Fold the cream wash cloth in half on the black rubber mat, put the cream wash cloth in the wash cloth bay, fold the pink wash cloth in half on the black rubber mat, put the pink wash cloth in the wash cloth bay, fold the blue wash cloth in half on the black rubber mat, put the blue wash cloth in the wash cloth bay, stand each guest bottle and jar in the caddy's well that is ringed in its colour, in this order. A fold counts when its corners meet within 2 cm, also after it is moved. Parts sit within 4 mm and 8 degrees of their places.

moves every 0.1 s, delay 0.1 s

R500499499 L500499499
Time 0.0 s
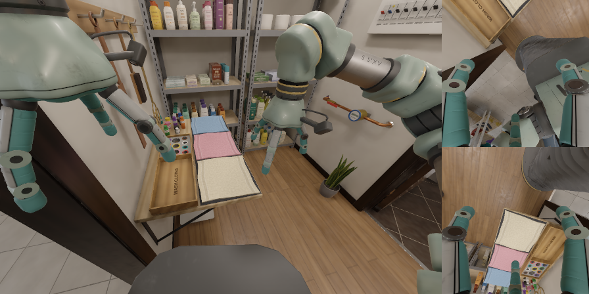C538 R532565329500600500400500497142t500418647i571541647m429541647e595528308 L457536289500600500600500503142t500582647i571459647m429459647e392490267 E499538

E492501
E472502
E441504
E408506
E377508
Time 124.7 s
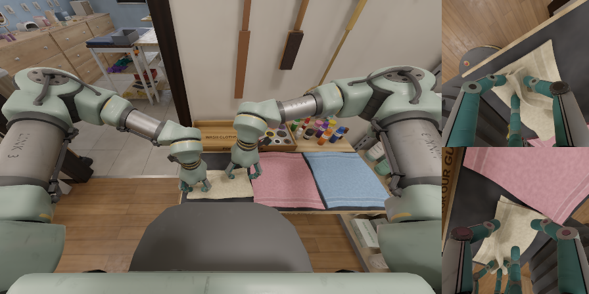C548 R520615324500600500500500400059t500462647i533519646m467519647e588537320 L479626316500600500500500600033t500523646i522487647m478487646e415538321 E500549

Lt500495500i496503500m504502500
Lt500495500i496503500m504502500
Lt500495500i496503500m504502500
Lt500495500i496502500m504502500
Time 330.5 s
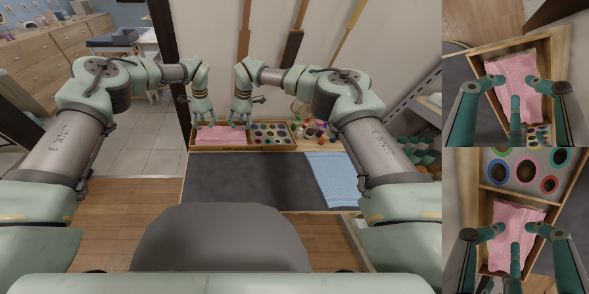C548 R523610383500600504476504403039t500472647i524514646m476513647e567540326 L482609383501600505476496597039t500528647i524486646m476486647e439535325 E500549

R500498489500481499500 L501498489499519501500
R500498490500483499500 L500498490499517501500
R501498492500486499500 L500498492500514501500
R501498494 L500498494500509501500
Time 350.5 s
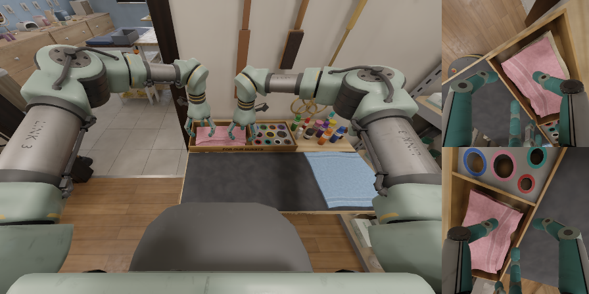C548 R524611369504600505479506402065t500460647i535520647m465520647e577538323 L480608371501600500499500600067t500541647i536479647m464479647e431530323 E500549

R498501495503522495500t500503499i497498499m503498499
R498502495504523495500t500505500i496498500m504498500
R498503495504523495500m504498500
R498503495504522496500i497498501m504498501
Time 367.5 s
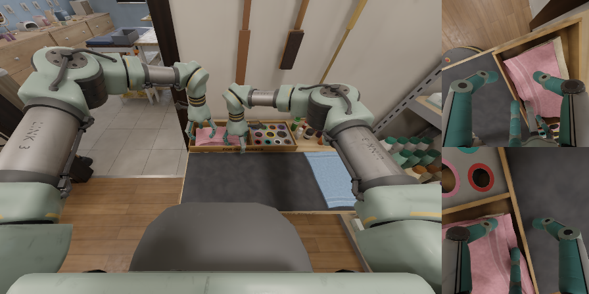C548 R521625365512599492430503429067t500458646i536521647m464521647e567549326 L480609369500600500482500598067t500542646i536479647m464479647e429531323 E500549

R500500496499507501500
R500500496499507501500
R500500496499508501500m499500500
R500500496499508500500
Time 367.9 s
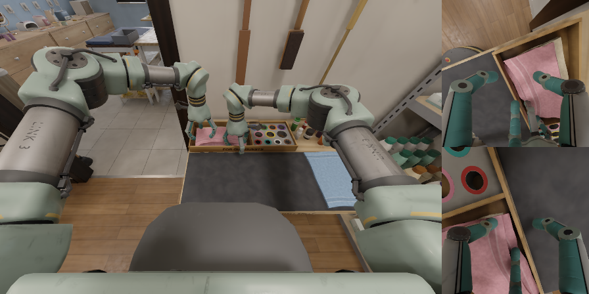C548 R521625365511599491425502434067t500458647i536521647m464521647e567549326 L481609369500600500482500598067t500542646i536479647m464479647e429531323 E500549

R500500496499508500500
R500500496499508501500
R500500495499508501500
R500500495499508502500
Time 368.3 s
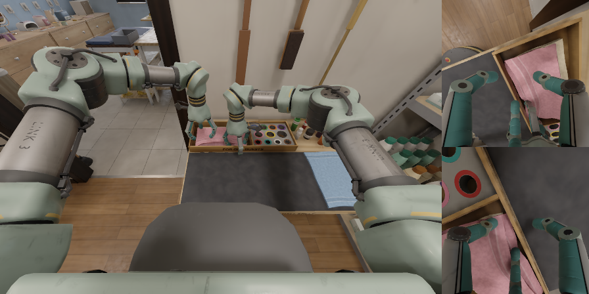C548 R521625364510599489419502441067t500458647i536521647m464521647e568550326 L481609369500600500482500598067t500542646i536479647m464479647e429531323 E500549

R500500495499507502500t500500499
R500500496499507502500
R500501496499507501500
R500501496499508501500t500501500
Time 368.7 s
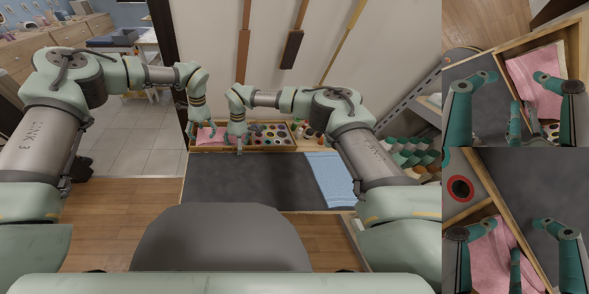C548 R521625363508599488415500447068t500457646i536521647m464521647e569551326 L481609369500600500482500598067t500542646i536479647m464479647e429531323 E500549

R499500496499508501500
R499500496499508502500
Rt500502500m499500499
hold
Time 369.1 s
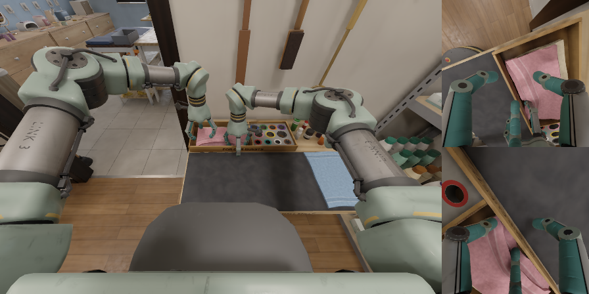C548 R520626363505599487411499454068t500457646i536521647m464521647e570551326 L481609369500600500482500598067t500542646i536479647m464479647e429531323 E500549

hold
Rm499500500
Rt500501501
hold
Rm499500501
Rt500502500
R501499498
R500498498
R500497498
R500495498m500499500
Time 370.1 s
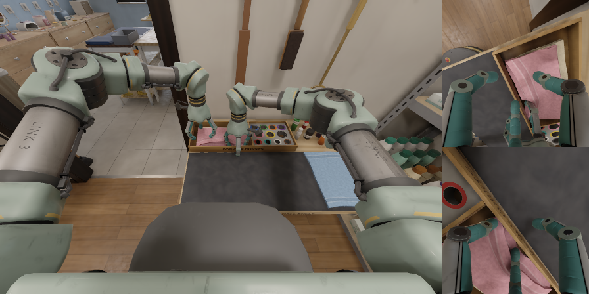C548 R520625362505599487411498455068t500458647i536521647m463521647e570551326 L481609369500600500482500598067t500542646i536479647m464479647e429531323 E500549

R500494498t500501500
R500492499m501500500
R500490499
R500487499
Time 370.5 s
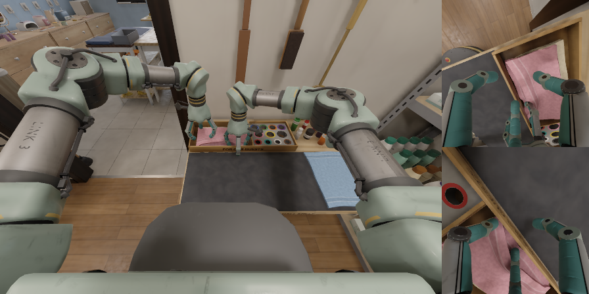C548 R520624362505599486411498455067t500459647i536521647m463521647e571550326 L481609369500600500482500598067t500542646i536479647m464479647e429531323 E500549

R501483499t500499500
R501480498
R502480498
R502482498
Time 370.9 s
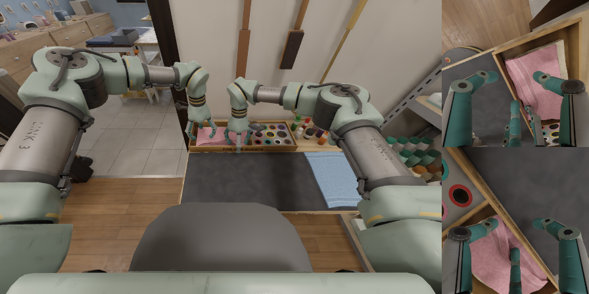C548 R520619362505599486411498455067t500459647i536521647m463521647e571547326 L481609369500600500482500598067t500542646i536479647m464479647e429531323 E500549

R502485500500499500500
R502487500500497500500
R502489501500494501500
R502490501501491501500
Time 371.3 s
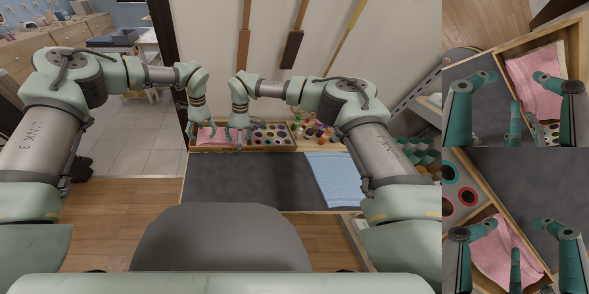C548 R521615362505599486412498453067t500458647i536521647m463521647e572544325 L480609369500600500482500598067t500542646i536479647m464479647e429531323 E500549

R503490502502487501500
R503491502502484502500
R503491502502482502500
R503492503502480502500
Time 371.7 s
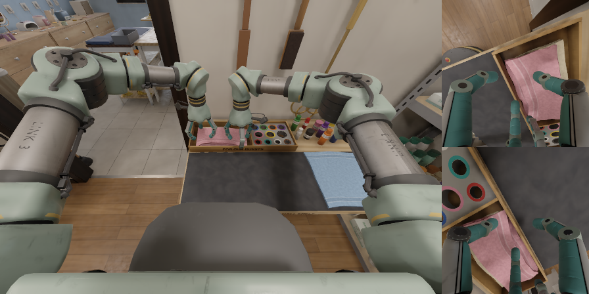C548 R522612363505599489419497442067t500458647i536521647m463521647e572542325 L481609369500600500482500598067t500542646i536479647m464479647e429531323 E500549

R503492504503478502500
R503493504503476503500
R503494504503475503500
R504495504503475503500
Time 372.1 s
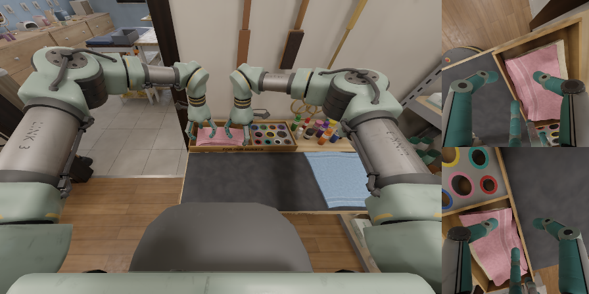C548 R523610365505600492435497424067t500458647i536521647m463521647e574540325 L480609369500600500482500598067t500542646i536479647m464479647e429531323 E500549

R503496504503476503500
R503497504503476503500
R503497504503477503500
R503497504503478502500
